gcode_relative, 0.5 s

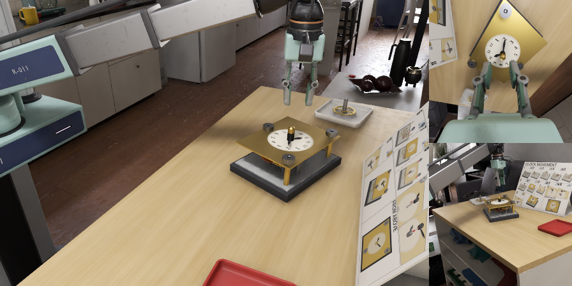R 795 256 194, 0 0 -100, -93 -37 0, 32. Base. Camera 996 -444 489, -44 75 -50, 87 50 -1

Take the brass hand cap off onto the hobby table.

G91 G1 X-3.7 Y2.3 Z0.4 A0.4 B-0.1 C-3.1 S32.3
